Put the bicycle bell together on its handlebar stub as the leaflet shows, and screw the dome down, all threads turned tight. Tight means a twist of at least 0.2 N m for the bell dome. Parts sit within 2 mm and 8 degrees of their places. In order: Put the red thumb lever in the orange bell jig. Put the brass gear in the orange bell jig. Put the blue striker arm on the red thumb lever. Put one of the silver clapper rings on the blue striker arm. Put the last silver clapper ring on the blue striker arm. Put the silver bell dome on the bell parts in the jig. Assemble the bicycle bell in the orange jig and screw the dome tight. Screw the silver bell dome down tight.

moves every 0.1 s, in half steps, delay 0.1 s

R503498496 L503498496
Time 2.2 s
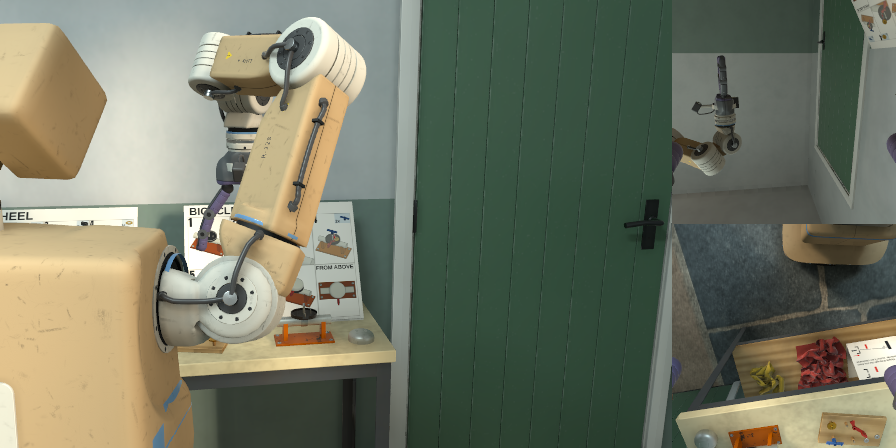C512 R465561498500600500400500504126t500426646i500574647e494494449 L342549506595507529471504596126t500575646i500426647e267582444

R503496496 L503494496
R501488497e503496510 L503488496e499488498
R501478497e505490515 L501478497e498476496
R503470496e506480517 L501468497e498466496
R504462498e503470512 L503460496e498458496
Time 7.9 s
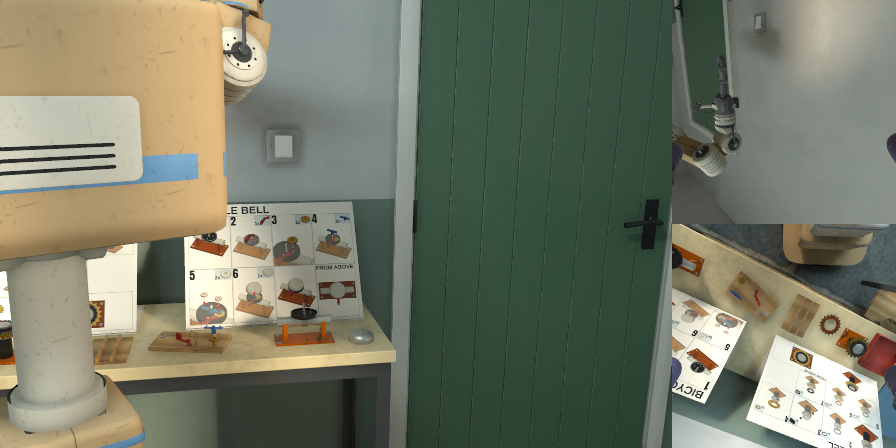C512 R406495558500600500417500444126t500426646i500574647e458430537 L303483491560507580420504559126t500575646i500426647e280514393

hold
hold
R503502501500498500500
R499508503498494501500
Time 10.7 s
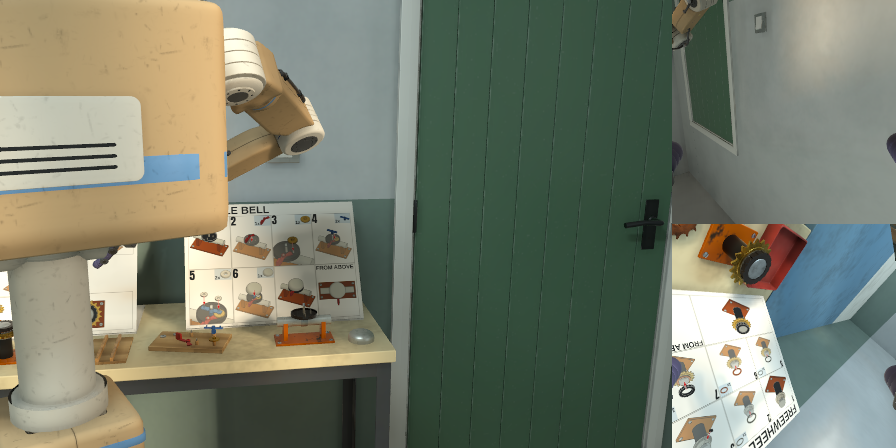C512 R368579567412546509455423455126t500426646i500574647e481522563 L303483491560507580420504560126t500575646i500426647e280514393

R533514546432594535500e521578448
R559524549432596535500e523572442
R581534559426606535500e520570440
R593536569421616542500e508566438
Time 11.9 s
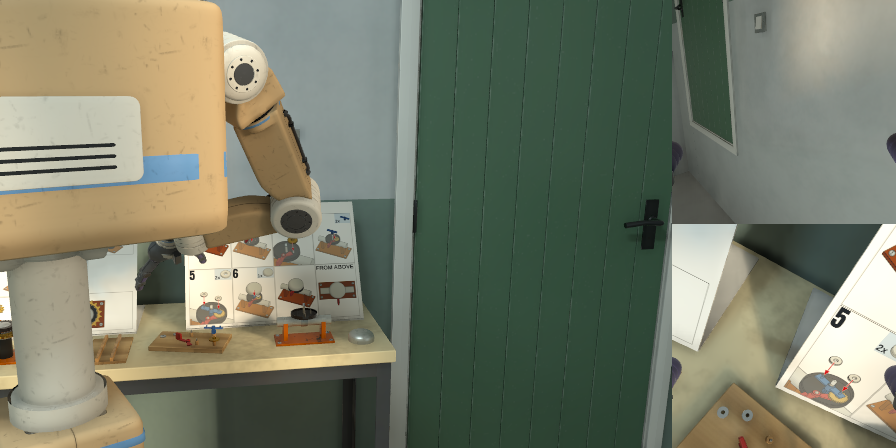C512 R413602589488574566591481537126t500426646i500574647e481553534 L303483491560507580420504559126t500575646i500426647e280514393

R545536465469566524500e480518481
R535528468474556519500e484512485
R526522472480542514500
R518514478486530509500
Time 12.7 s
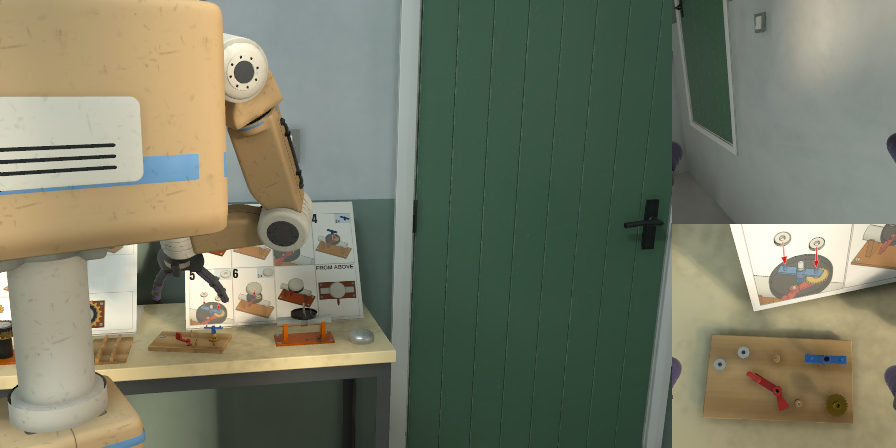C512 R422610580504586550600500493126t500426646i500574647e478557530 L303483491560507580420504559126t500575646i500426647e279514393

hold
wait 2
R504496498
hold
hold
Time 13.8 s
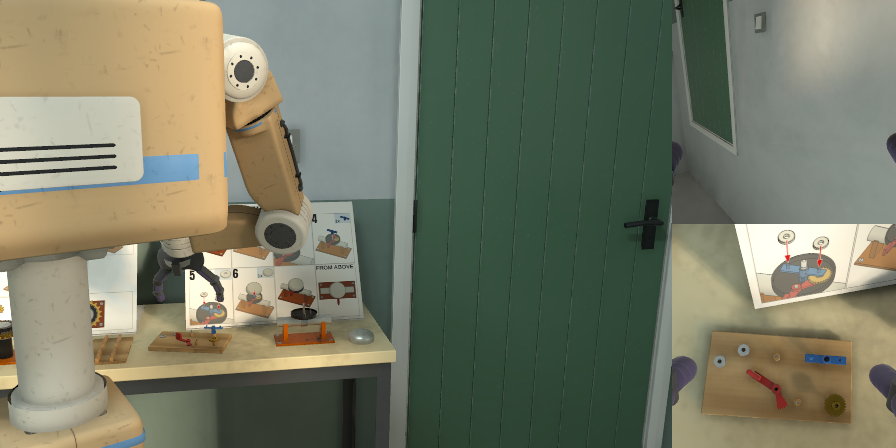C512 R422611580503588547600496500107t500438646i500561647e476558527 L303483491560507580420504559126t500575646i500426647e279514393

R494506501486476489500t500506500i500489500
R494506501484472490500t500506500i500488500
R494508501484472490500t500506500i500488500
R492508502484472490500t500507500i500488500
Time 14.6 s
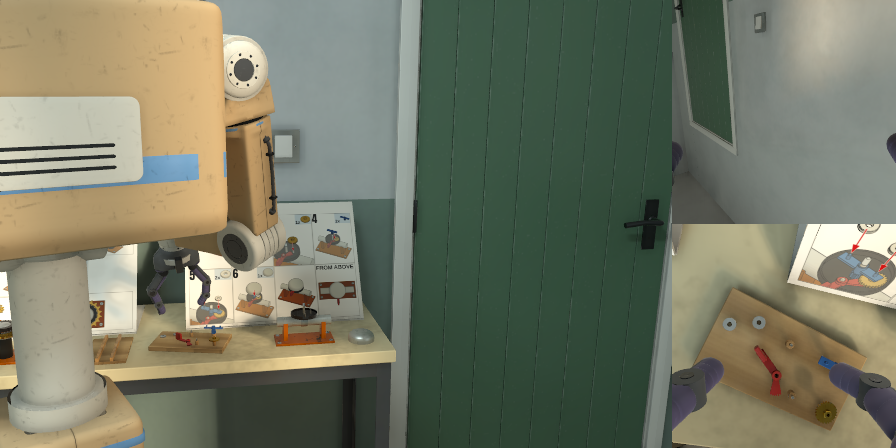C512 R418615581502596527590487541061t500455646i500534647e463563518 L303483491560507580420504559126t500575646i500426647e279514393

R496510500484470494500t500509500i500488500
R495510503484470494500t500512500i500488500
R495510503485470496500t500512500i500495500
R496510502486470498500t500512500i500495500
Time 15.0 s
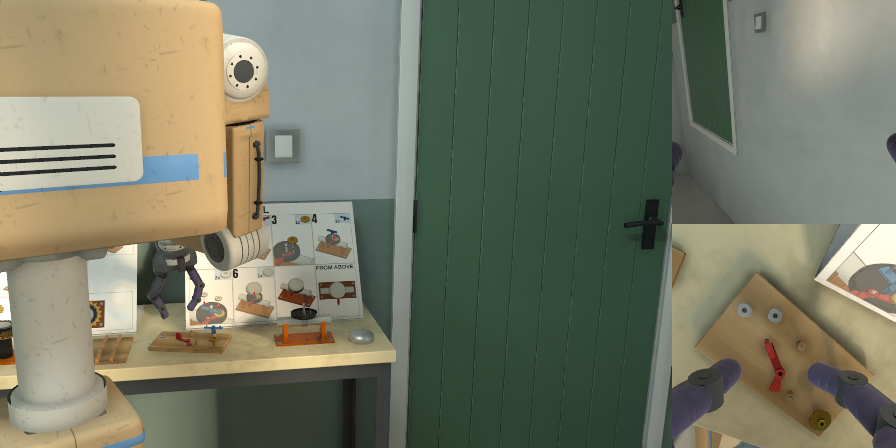C512 R416618581501599516579489561035t500469646i500521647e455563518 L303483491560507580420504559126t500575646i500426647e279514393

R498510501486470498500t500512500
R498510501486468498500t500502499i500494498
R498510501487470500500t500509497i500483494
R498510501487474500500t500503499i500496499
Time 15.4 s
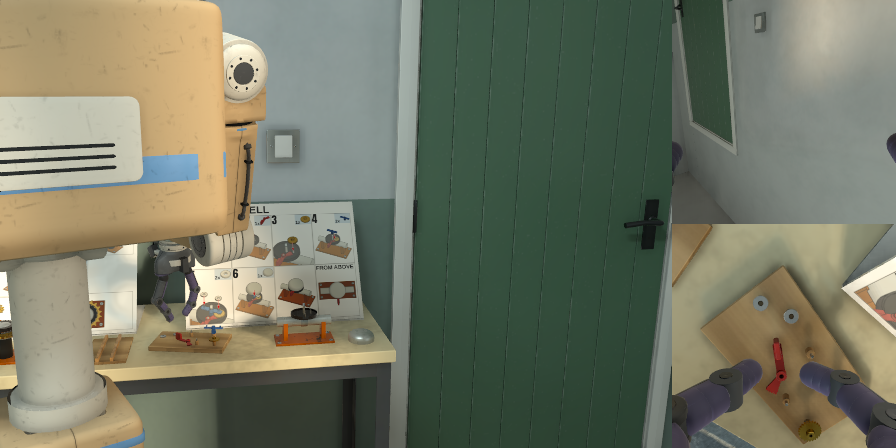C512 R415621581500600506563495577019t500478645i500513645e450562519 L303483491560507580420504559126t500575646i500426647e280514393

R501508502489480501500t500510498i500490497
R502504499494484501500t500500502i500509503
R502500499496492502500
hold
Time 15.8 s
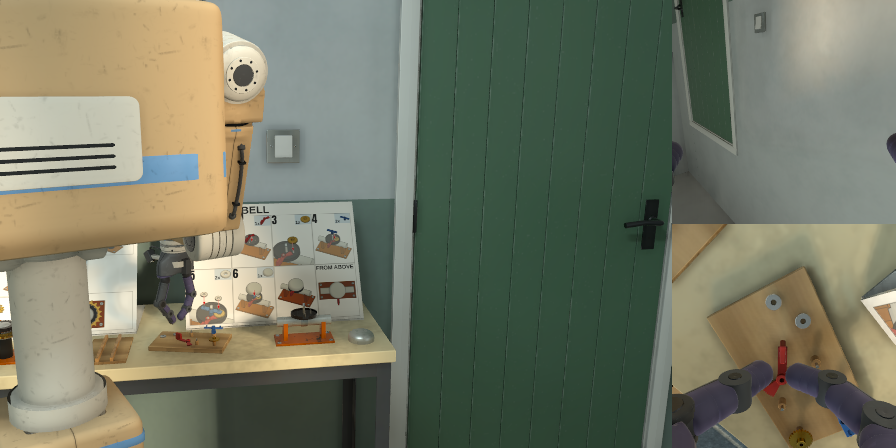C512 R414622581500600500554500584014t500483645i500514645e447561521 L303483491560507580420504559126t500575646i500426647e280514393

R504498498500500500500
hold
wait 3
R503498501
hold
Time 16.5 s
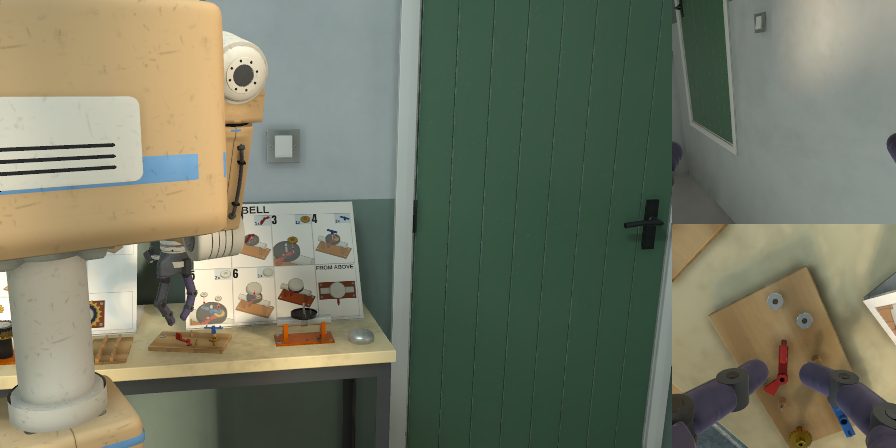C512 R415622581500600500554500584019t500482646i500518646e447561521 L303483491560507580420504559126t500575646i500426647e280514393

R504498500
R504498500
hold
hold
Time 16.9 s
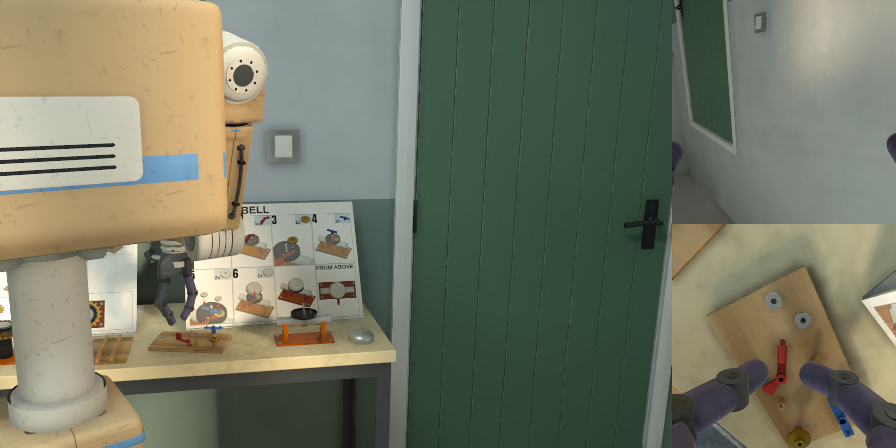C512 R415622581500600500554500584019t500482646i500518646e447561521 L303483491560507580420504559126t500575646i500426647e280514393

R502510499
R502522499
R502530499
R502532499
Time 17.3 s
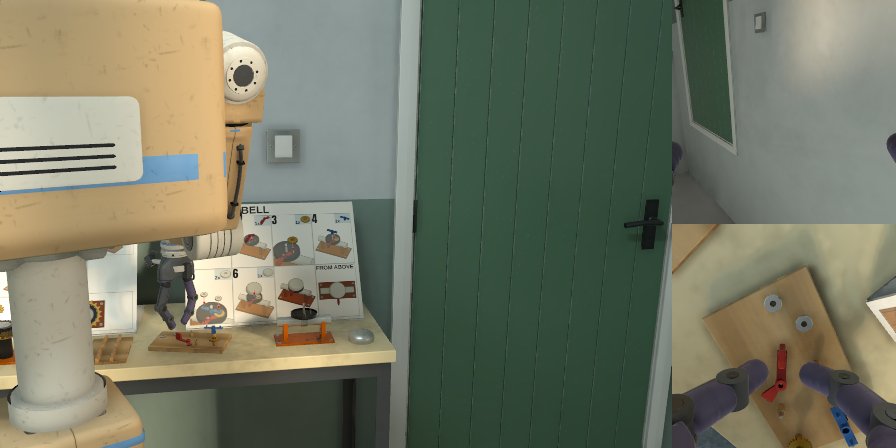C512 R415626581500600500554500584019t500482646i500518646e446561521 L303483491560507580420504559126t500575646i500426647e280514393

R502528499
R504520498
hold
R502502499500498500500
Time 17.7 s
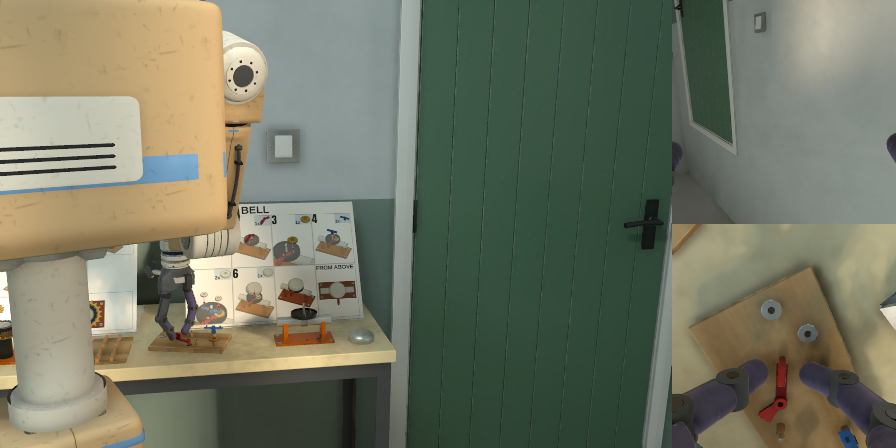C512 R415631581500600500554500584019t500482646i500518646e445561521 L303483491560507580420504559126t500575646i500426647e280514393

hold
Rt500505500i500496500
hold
Rt500505500i500496500
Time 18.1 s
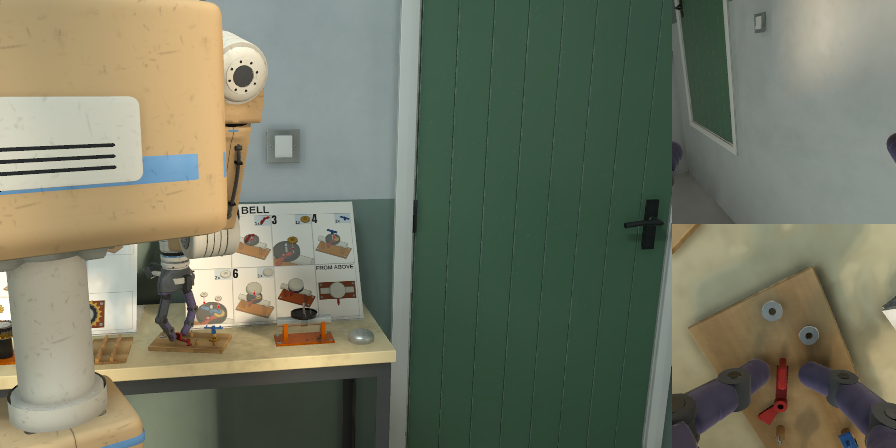C512 R415631581500600500553500585013t500486646i500515646e445561522 L303483491560507580420504559126t500575646i500426647e280514393

Rt500505500i500496500
Rt500505500i500496500
Rt500505500i500496500
Rt500505500i500496500
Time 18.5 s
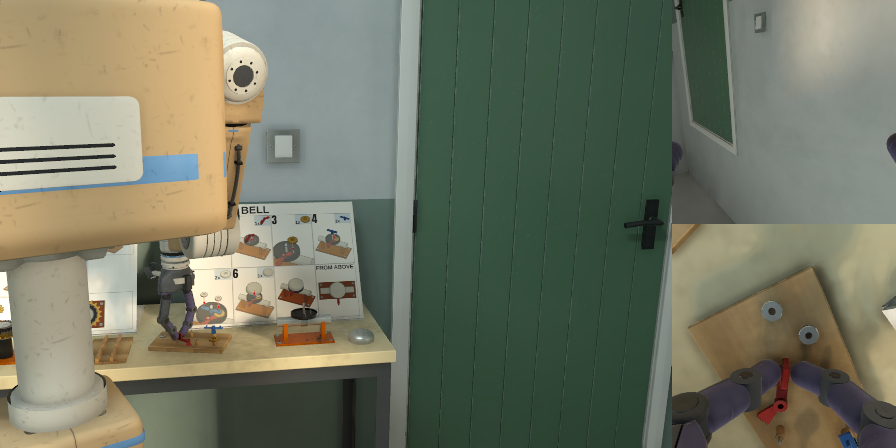C512 R415631581500600500553500585003t500491646i500511646e445561522 L303483491560507580420504559126t500575646i500426647e280514393

Rt500501500i500499500
Rt500509496i500487494
Rt500517490i500474485
Rt500523486i500467479
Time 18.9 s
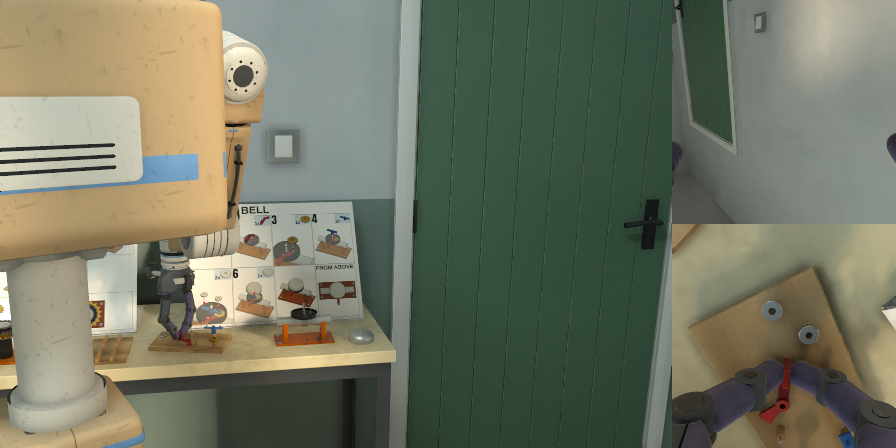C512 R415631581500600500553500585000t500493646i500509646e445561522 L303483491560507580420504559126t500575646i500426647e280514393

hold
Ri500467480
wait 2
R504494498
R504490498
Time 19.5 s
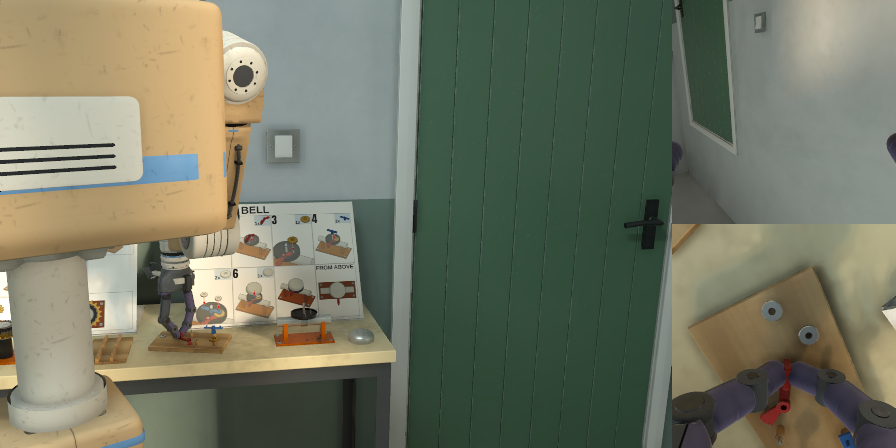C512 R415631581500600500553500585000t500494645i500509646e445561521 L303483491560507580420504559126t500575646i500426647e280514393

R504478500
R504464500
R511440499500492500500
R521424497500480500500
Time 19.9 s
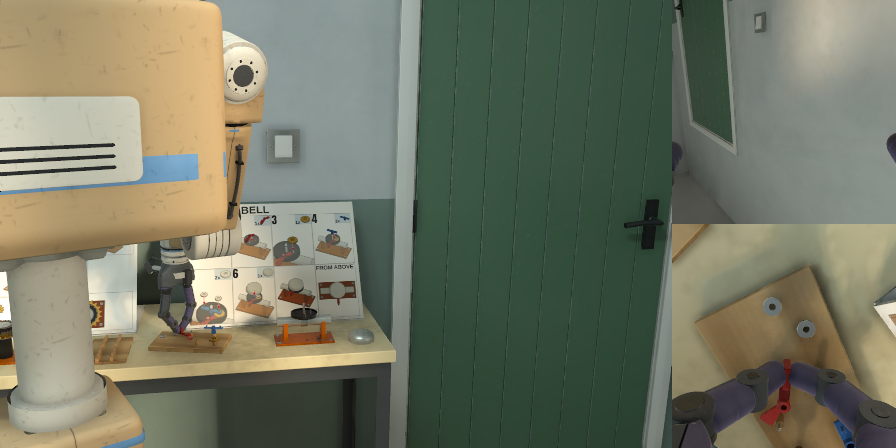C512 R415626581500600500553500585000t500494645i500509646e447561521 L303483491560507580420504559126t500575646i500426647e280514393

R540428496500458500500
R557442495500440500500
R566464495499432498500
R568478494499428498500
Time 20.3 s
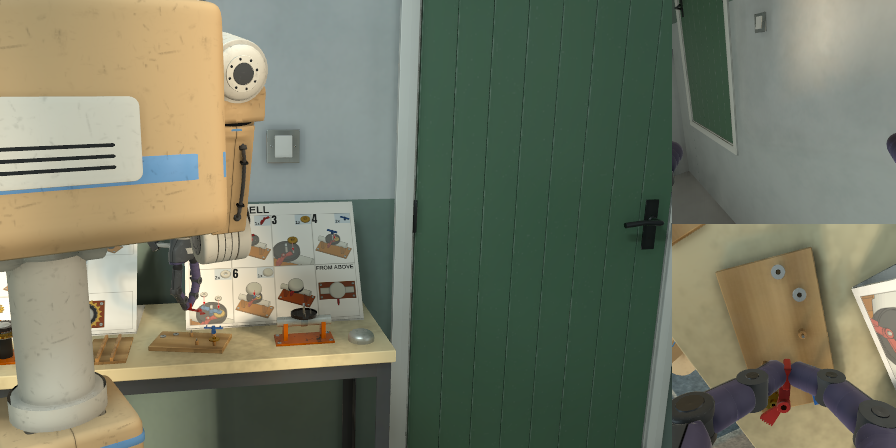C512 R423612580499600501523499597000t500494645i500509646e452563518 L303483491560507580420504560126t500575646i500426647e280514393

R568488494497428499500
R570494493499428498500
R568498494499430498500
R569498496499428498500
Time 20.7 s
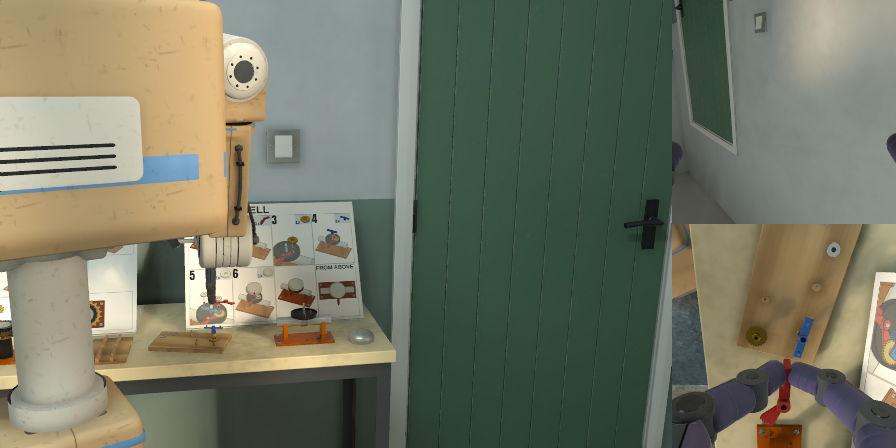C512 R437610579500600500472500596000t500494645i500509646e453564514 L303483491560507580420504560126t500575646i500426647e280514393

R568498494499428498500
R568498494500430500500
R568498494500430500500
R568498494501428497500
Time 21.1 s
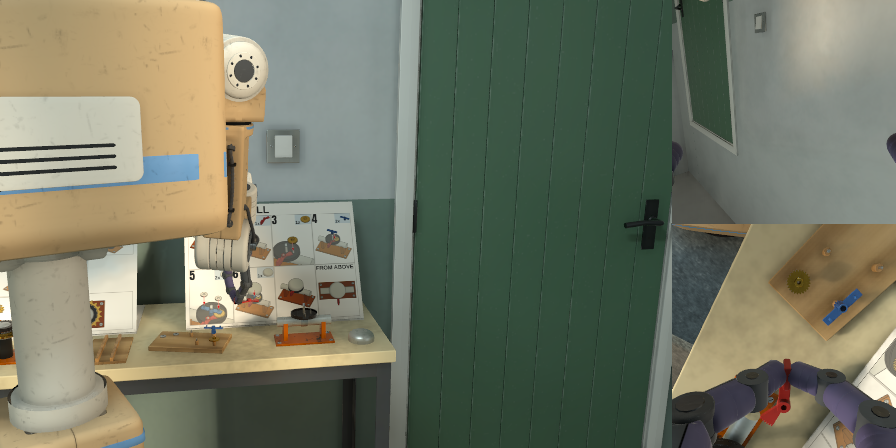C512 R451610578499600500428500570000t500494645i500509646e453564512 L303483491560507580420504559126t500575646i500426647e279514393

R568498494501428497500
R568500494499430498500e495496513
R571500495499428498500
R571498495499430498500
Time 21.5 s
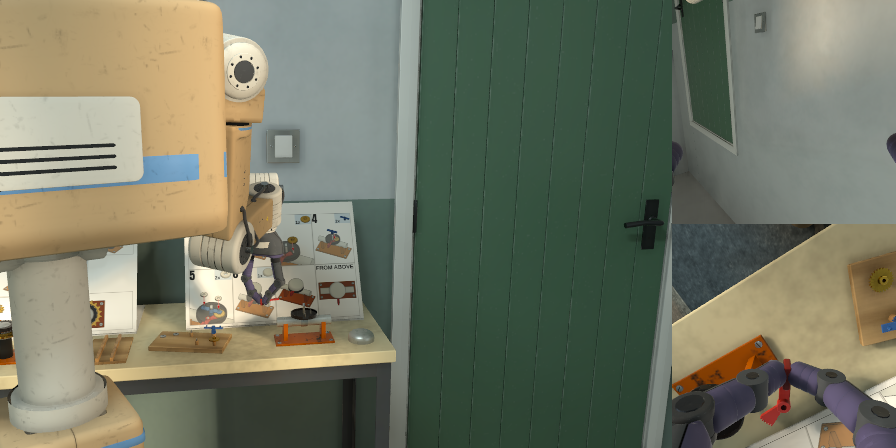C512 R465610577500600500403500526000t500494645i500509646e452564514 L303483491560507580420504559126t500575646i500426647e280514393

R582498494500436500500
R585500493500450500500
R574504493501468497500
R553506495501486497500
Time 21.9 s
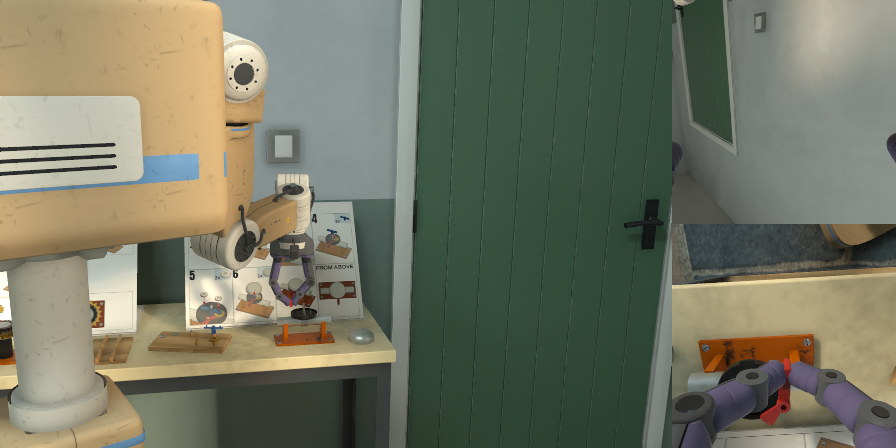C512 R481610576499600500401499484000t500494645i500509646e455563519 L303483491560507580420504559126t500575646i500426647e280514393

R530506497
hold
hold
hold
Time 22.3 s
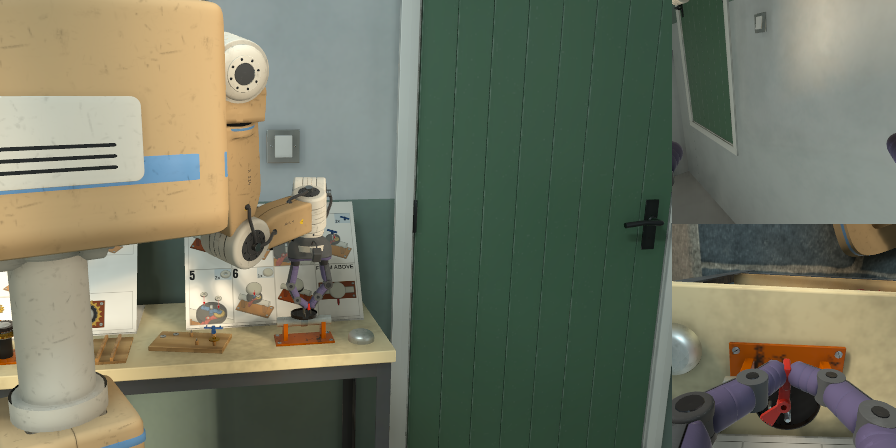C512 R486612576500600500402500481000t500494645i500509646e457563519 L303483491560507580420504559126t500575646i500426647e280514393

hold
R501498497
R499498498
hold
hold
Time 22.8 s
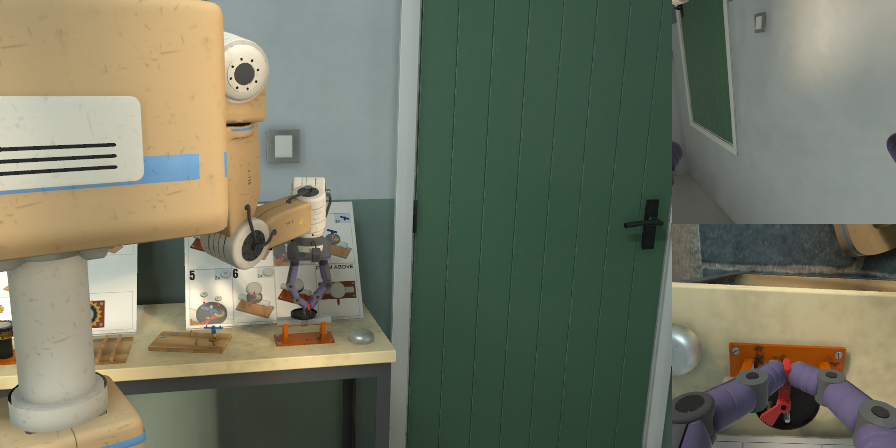C512 R486612576500600500402500481000t500494645i500509646e457563519 L303483491560507580420504559126t500575646i500426647e280514393

hold
R500506500500498500500
R498514501
R498520501500498500500
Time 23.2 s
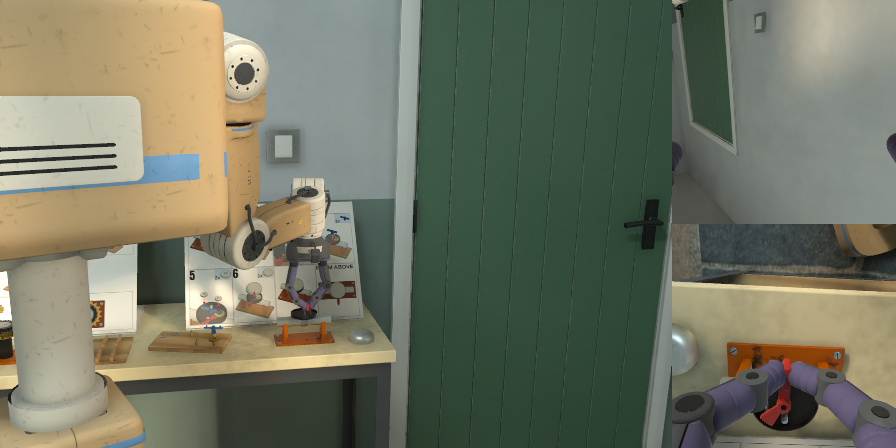C512 R485613576501600500402501480000t500494645i500509646e457563518 L303483491560507580420504559126t500575646i500426647e280514393

R500522500
R502518499
R502510499
hold
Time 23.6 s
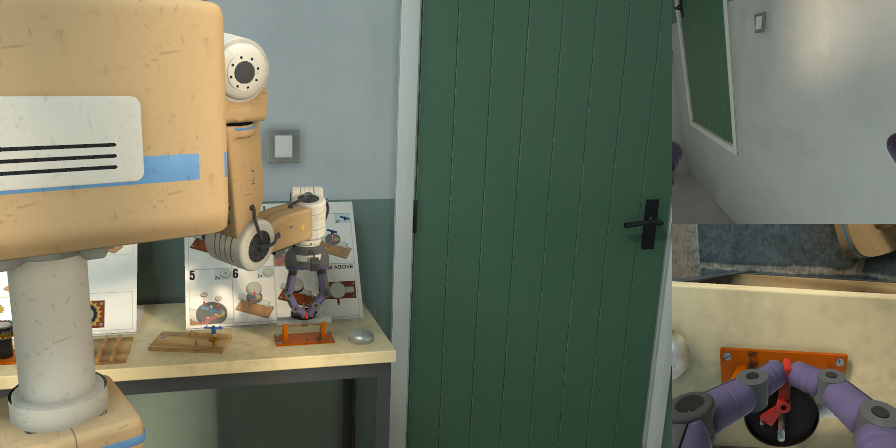C512 R485617576501600500402501480000t500494645i500509646e459564517 L303483491560507580420504559126t500575646i500426647e280514393

hold
hold
R502504499
R504510498500498500500t500516491i500474486
R504508498t500506497i500491496
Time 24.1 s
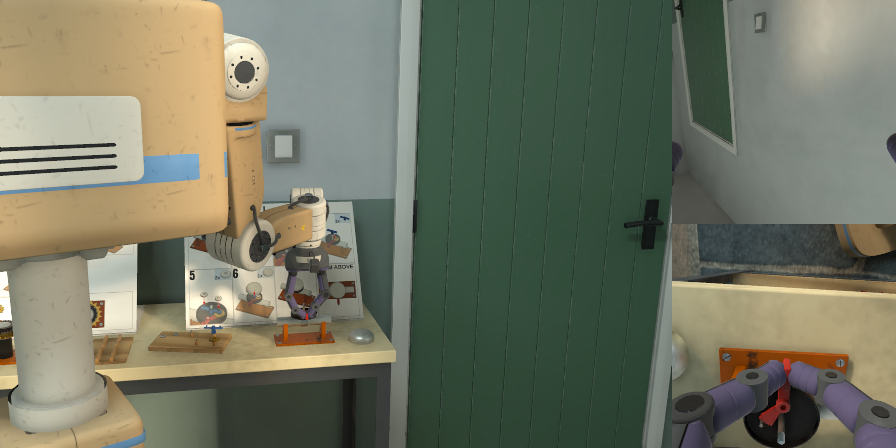C512 R485618576501600500402501480000t500494645i500509646e460564516 L303483491560507580420504559126t500575646i500426647e280514393

Rt500499500i500501500
Rt500497500i500503500
Rt500495500i500504500
Rt500487500i500511500
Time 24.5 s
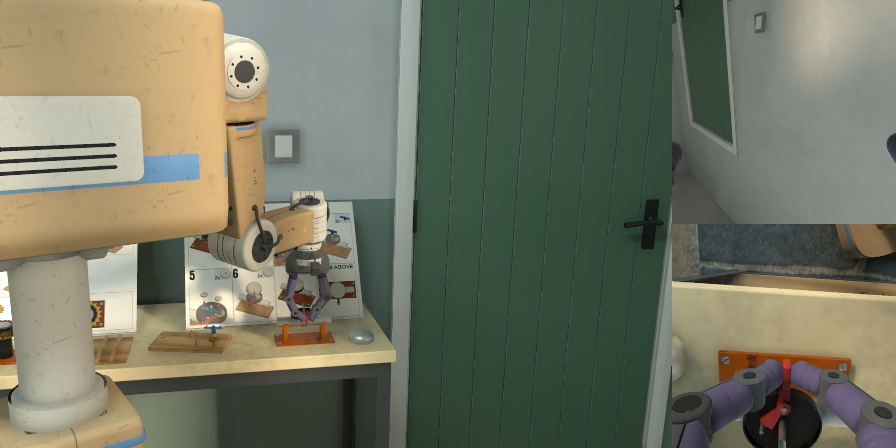C512 R485619576501600500402501479004t500491646i500512646e460564516 L303483491560507580420504559126t500575646i500426647e280514393

Ri500509500
Rt500493500i500505500
hold
Ri500500501
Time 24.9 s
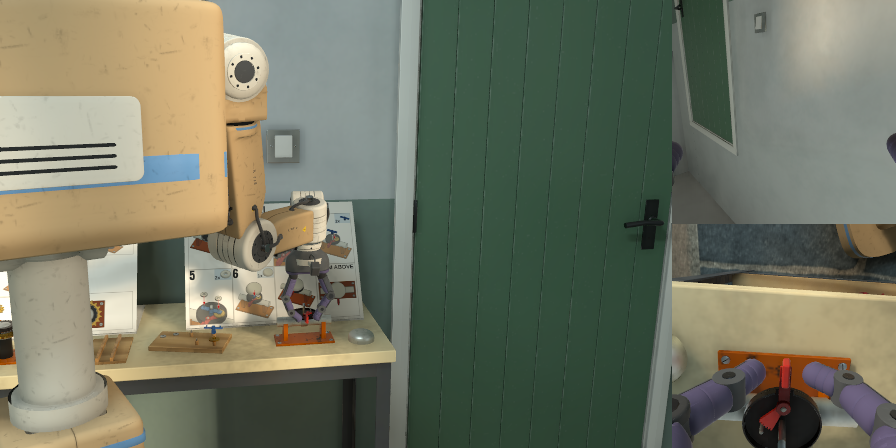C512 R485619576501600500402501479024t500480646i500520647e460564516 L303483491560507580420504559126t500575646i500426647e280514393

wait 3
Rt500499501
Rt500492503i500508502
Rt500477505i500525504
Rt500461503i500542502
Rt500458498i500544498
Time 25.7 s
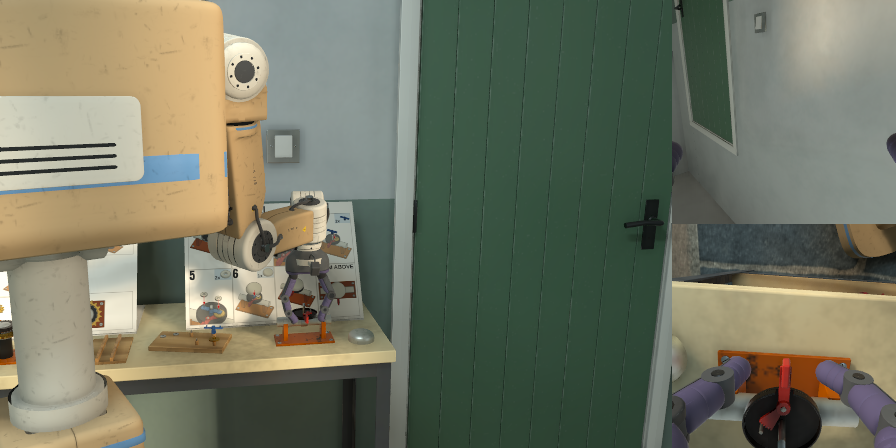C512 R485619576501600500402501479070t500456651i500543651e460564516 L303483491560507580420504559126t500575646i500426647e280514393

Rt500472496i500531495
Rt500484496
Rt500492498i500506498
hold
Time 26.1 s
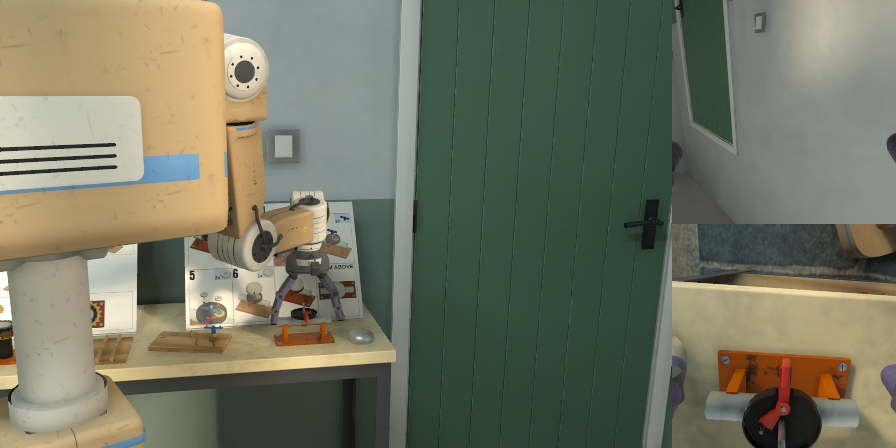C512 R485619576501600500402501479126t500425647i500573647e460564516 L303483491560507580420504559126t500575646i500426647e280514393

R502496499t500505500i500494500
R502482499t500513500i500488500
R497466499i500489500
R481458498500506500500t500510499i500490499
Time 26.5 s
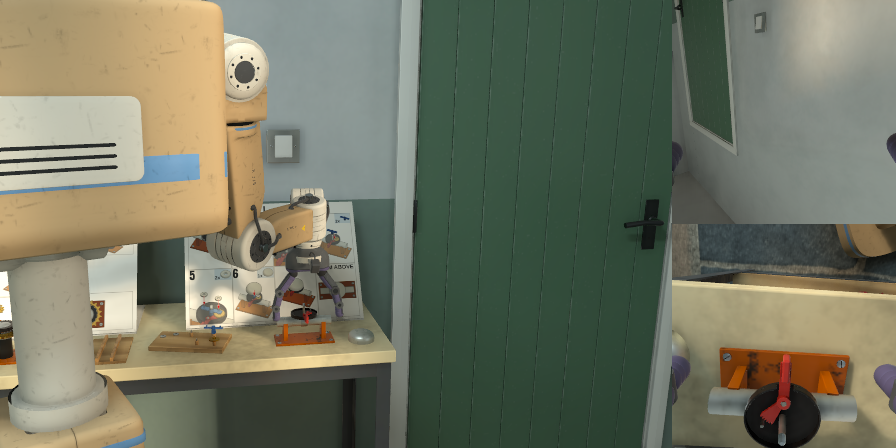C512 R485616576501600500402501479111t500436647i500563647e459563517 L303483491560507580420504559126t500575646i500426647e280514393

R461456497500514500500t500507500i500489500
R449470496498524501500t500506500i500489500
R449488496499530503500t500506500i500488500
R451496495499534503500t500506499i500488497
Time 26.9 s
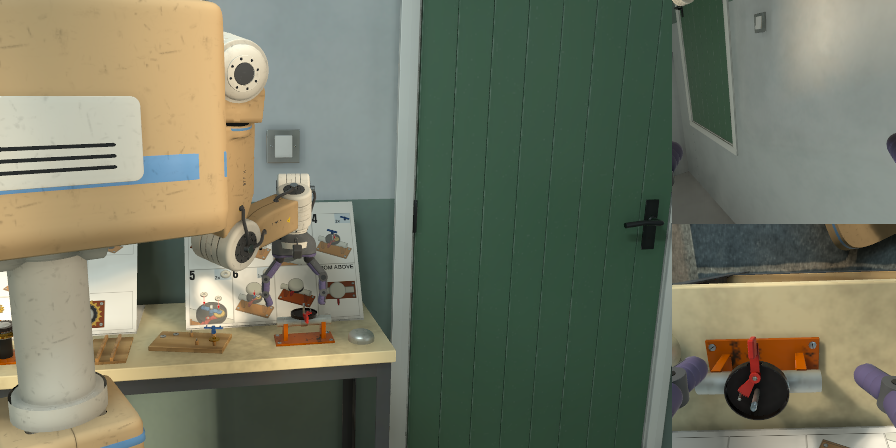C512 R475610576501600500400501494089t500444647i500550647e453563516 L303483491560507580420504559126t500575646i500426647e280514393

R454498496500534500500t500507500i500488493
R456500497500534500500t500508500i500487486
R454500497501534502500t500508498i500488487
R456498497499534503500t500508495i500490491
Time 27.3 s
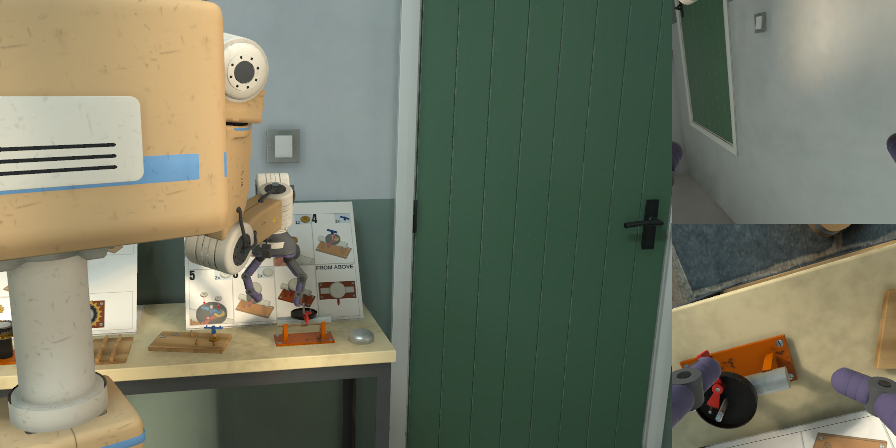C512 R465610575501600500402501519062t500454646i500533634e451564512 L303483491560507580420504559126t500575646i500426647e280514393

R455498495499534503500t500508491i500490496
R455498495501534502500t500510489i500490499
R456500497500534500500t500511489i500488500
R456500497500534500500t500509493i500493500
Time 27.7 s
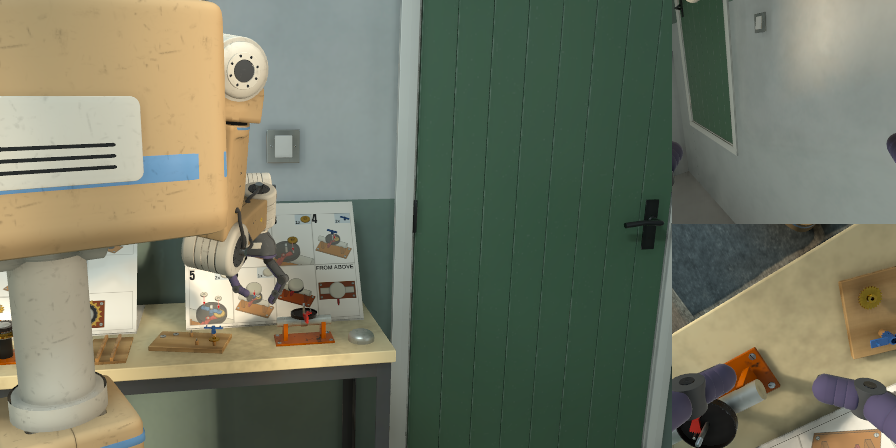C512 R456610574501600500409501542037t500467634i500521631e450564509 L303483491560507580420504559126t500575646i500426647e280514393

R456500497501534502500t500507497i500495500
R456502497501534502500t500506499i500496500
R456504497499534503500t500505500i500497500
R459510497499534503500t500508500
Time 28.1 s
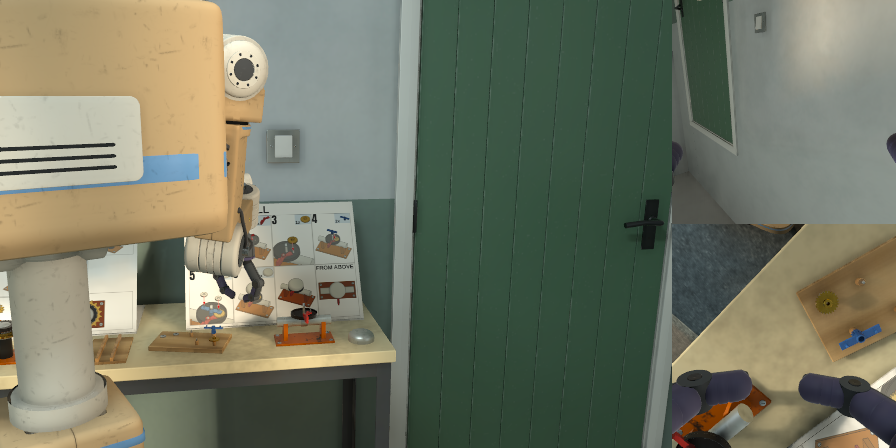C512 R446610573501600500423501563023t500475630i500515631e451565508 L303483491560507580420504559126t500575646i500426647e280514393

R459516497501534502500t500506500
R461530497501532502500t500505500
R463540498501526502500t500504500
R477544498501518502500t500500499i500499499
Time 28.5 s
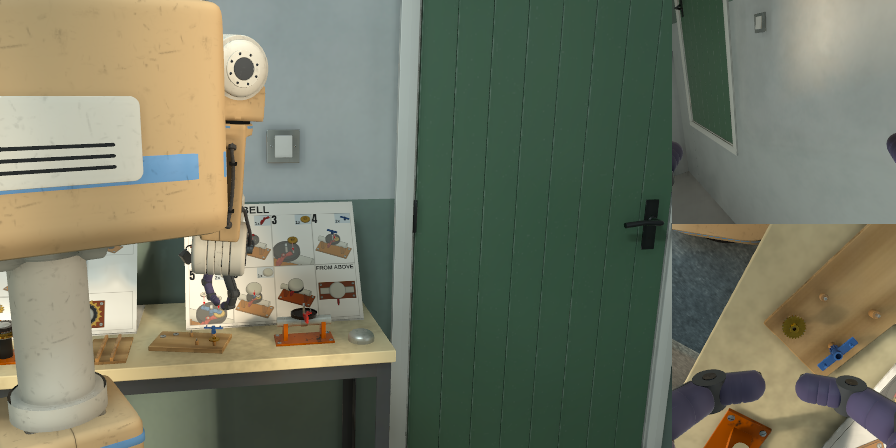C512 R437617573501600500439500579015t500482631i500514631e453565508 L303483491560507580420504559126t500575646i500426647e280514393

R490540498t500502498i500496498
R497524499t500500499i500499500
Rt500502499i500498499
R503498501t500502501i500502501
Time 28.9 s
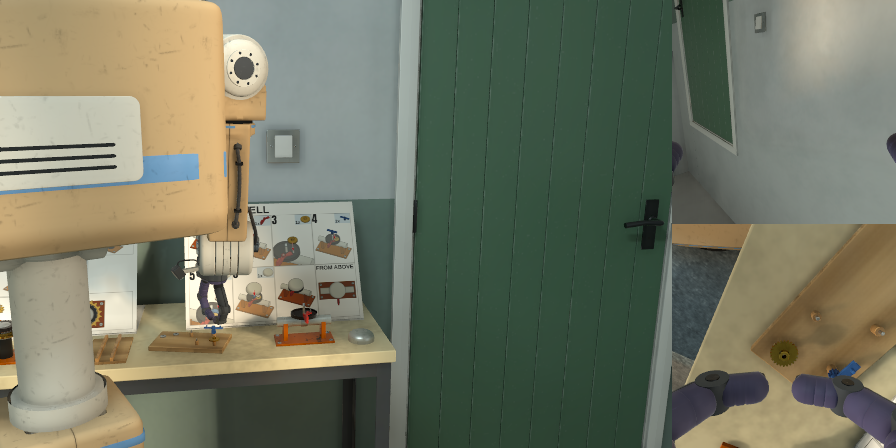C512 R435622573500600500442500581012t500483629i500512630e455565508 L303483491560507580420504559126t500575646i500426647e280514393

R504498498500500500500
hold
R503498501
R503498501
hold
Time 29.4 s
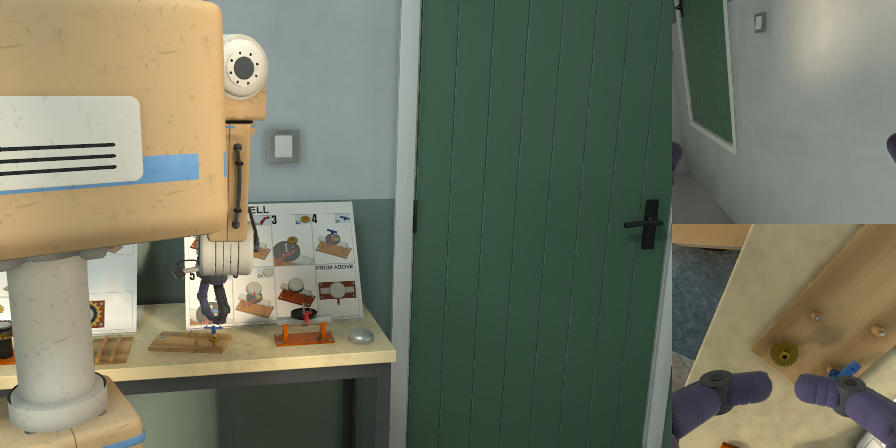C512 R435622573500600500442500581012t500485630i500514630e455565508 L303483491560507580420504559126t500575646i500426647e280514393

hold
R502510499
R502522499
R503532501
R503534501
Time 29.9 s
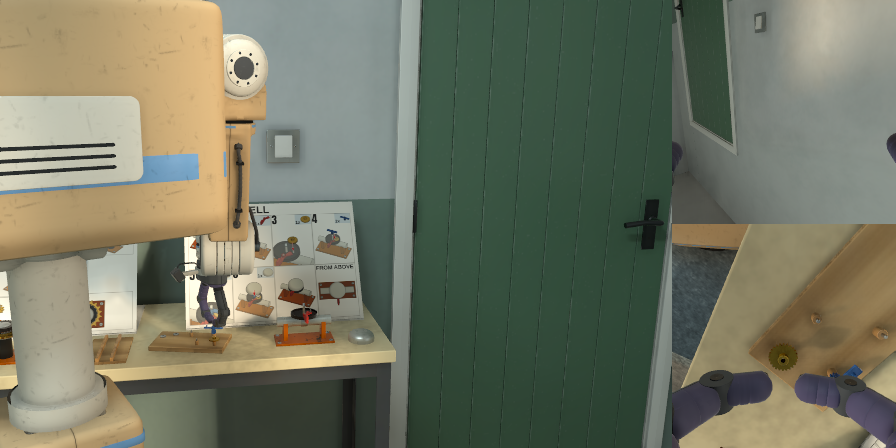C512 R435625573500600500442500581012t500485630i500514630e456565509 L303483491560507580420504559126t500575646i500426647e280514393

R502528499
R502518499
R504508500
hold
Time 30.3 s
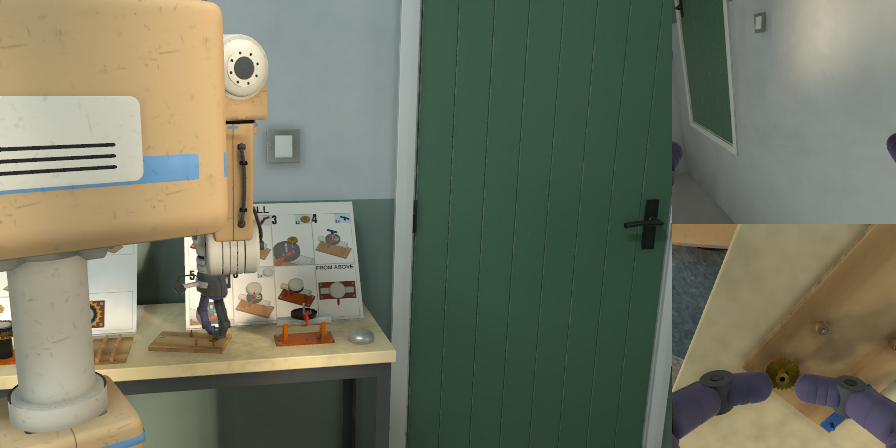C512 R435631573501600500442500581012t500485630i500514630e457565510 L303483491560507580420504559126t500575646i500426647e280514393

hold
R502498499t500505500i500495500
hold
Ri500495500
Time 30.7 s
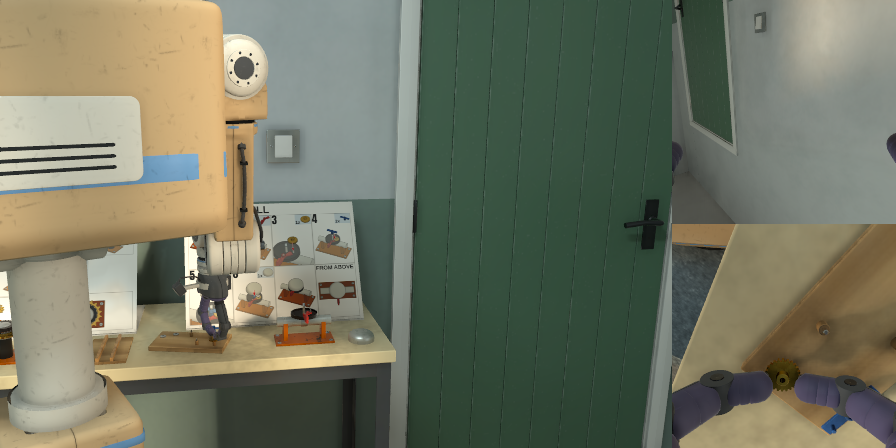C512 R435631573500600500442500581008t500488630i500512631e457565510 L303483491560507580420504559126t500575646i500426647e280514393

Rt500504500i500495500
Ri500495500
Rt500500499i500499499
Rt500503496i500493494
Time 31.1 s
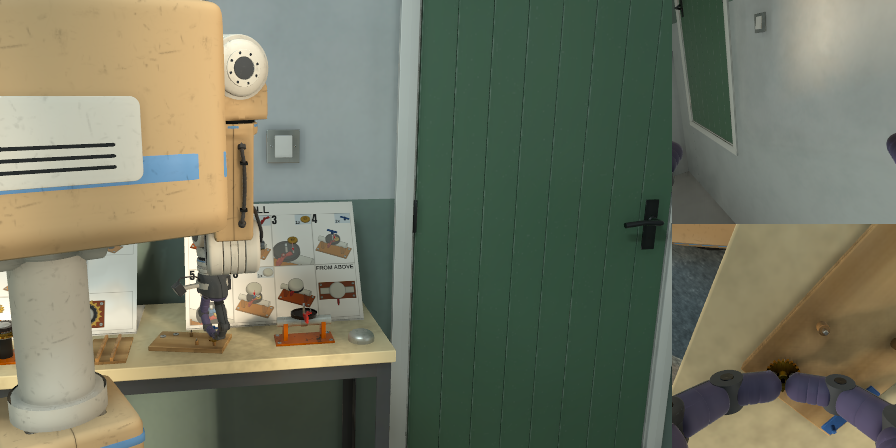C512 R435631573500600500442500581001t500490631i500508632e457565510 L303483491560507580420504559126t500575646i500426647e280514393

Rt500507493i500487490
Rt500510493i500484489
hold
Rt500511494
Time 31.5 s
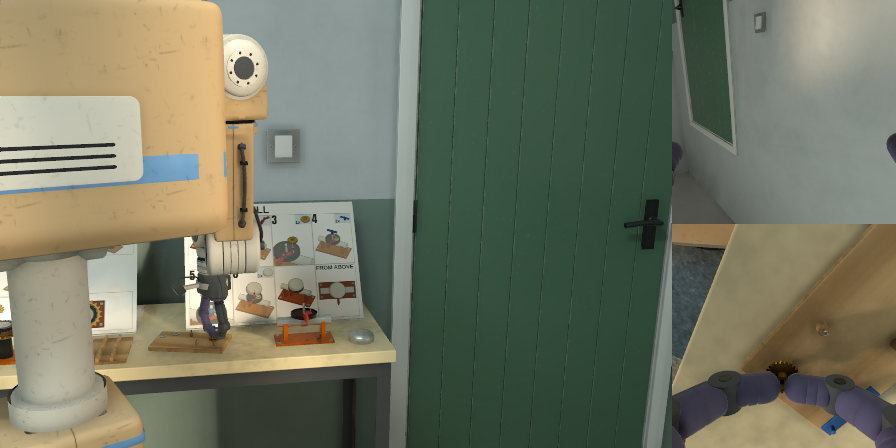C512 R435631573500600500442500581002t500490630i500508630e457565510 L303483491560507580420504559126t500575646i500426647e280514393

hold
hold
R502496499
R502492499
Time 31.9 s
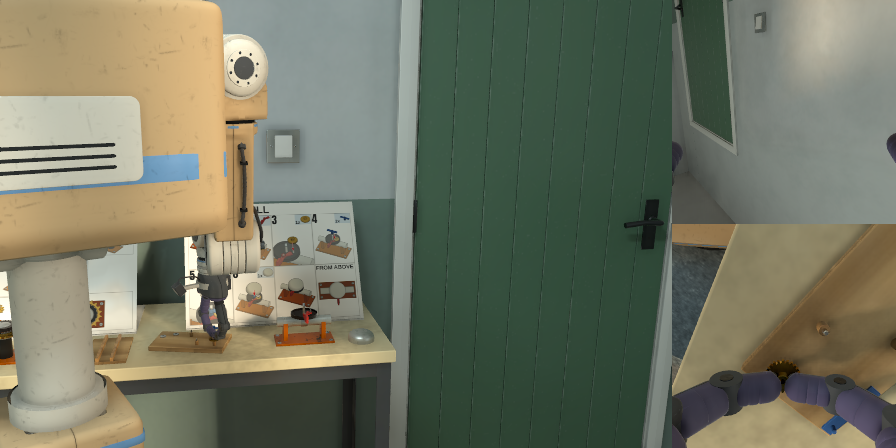C512 R435631573500600500442500581001t500490630i500508631e457565510 L303483491560507580420504559126t500575646i500426647e280514393

R502478499
R504462500
R514438502
R528422507498502501500
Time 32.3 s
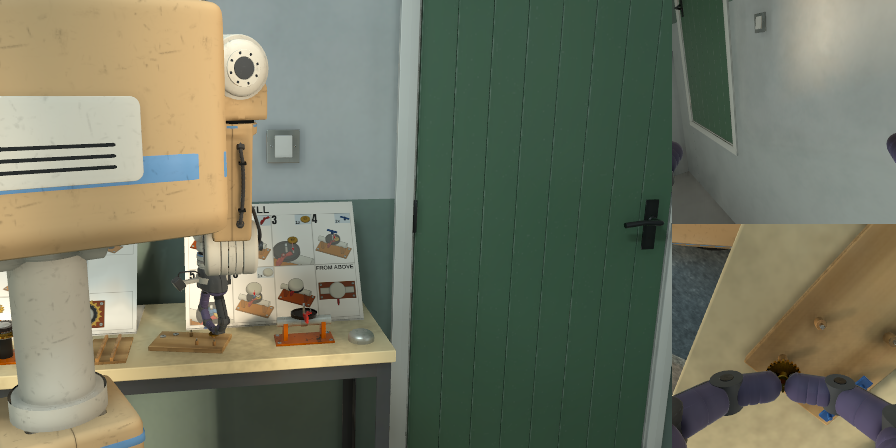C512 R436626573500600500442500581001t500490630i500508631e455565508 L303483491560507580420504559126t500575646i500426647e280514393

R557430517498504501500
R585450526500506500500
R606472531500506500500
R612488535499506498500
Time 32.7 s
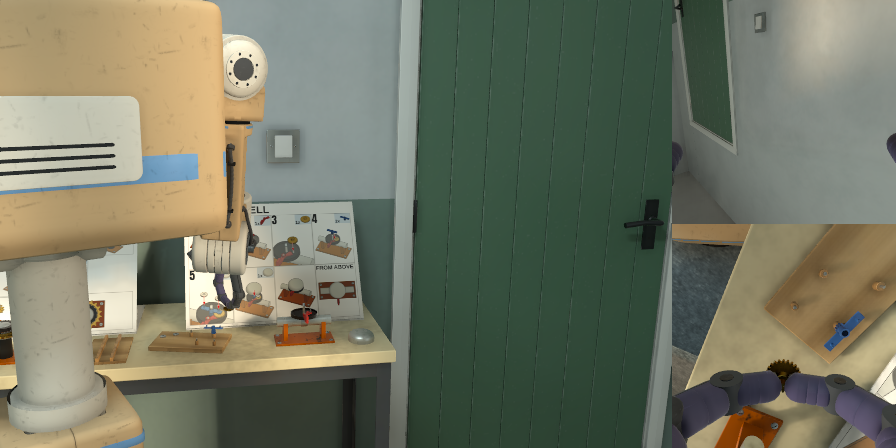C512 R448613577499600500444499583001t500490630i500508631e453564512 L303483491560507580420504559126t500575646i500426647e280514393

R614496534499506498500
R611498533499506498500
R606498531502506499500
R601500530
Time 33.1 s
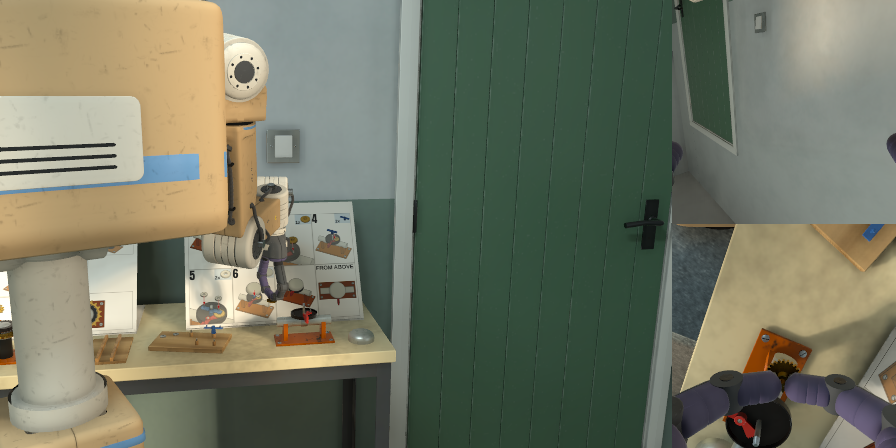C512 R471613585499600499447500585001t500490630i500508631e460563521 L303483491560507580420504559126t500575646i500426647e280514393

R580504524501502497500
R559508516499502498500
R530504508
hold
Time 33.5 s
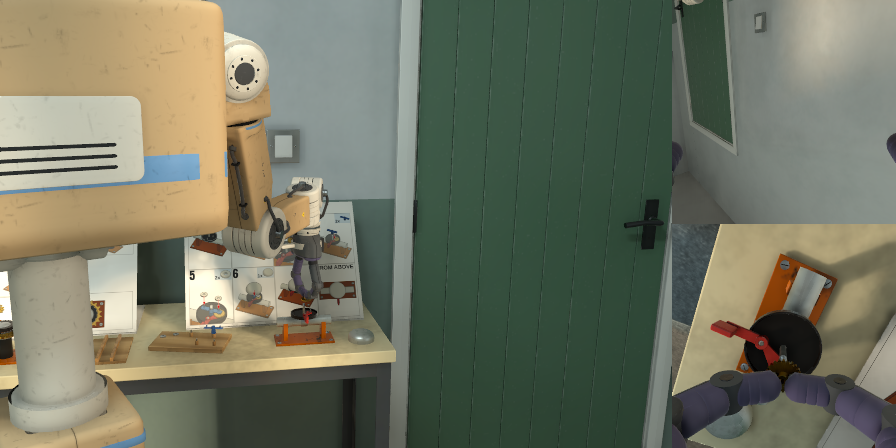C512 R486614589499600499449500586001t500490631i500508631e466560526 L303483491560507580420504559126t500575646i500426647e280514393

R502498499
hold
R502500499
R502510499502500499500
